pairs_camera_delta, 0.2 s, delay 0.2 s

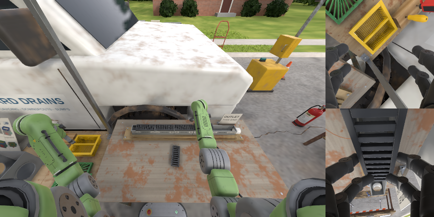R 325 129 831, 42 56 71, -3 -78 63, 51, tips 18 -36 147, 18 31 147, -18 17 145, -18 -18 145. L -568 163 624, -33 41 85, -68 -73 8, 96, tips 18 57 147, 18 -55 147, -18 -56 147, -18 57 147. Base. Head 0 45. Camera 1651, 0 -70 -71

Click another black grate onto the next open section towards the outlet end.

R: position x=+4 y=-1 z=+1 rotation rx=+0.4 ry=+1.6 rz=+1.5 grip=-16 thumb thumb_x=+0 thumb_y=+16 thumb_z=-3 index index_x=+0 index_y=-22 index_z=-6 middle middle_x=+0 middle_y=-9 middle_z=-3 ring ring_x=+0 ring_y=+10 ring_z=-3 | L: position x=+0 y=+0 z=+0 grip=+1 thumb thumb_x=+0 thumb_y=+0 thumb_z=+0 index index_x=+0 index_y=+0 index_z=+0 middle middle_x=+0 middle_y=-1 middle_z=+0 ring ring_x=+0 ring_y=+0 ring_z=+0 | base forward=+0 left=+0 turn_left=+0.0 | head pan=+0.1 tilt=+0.0
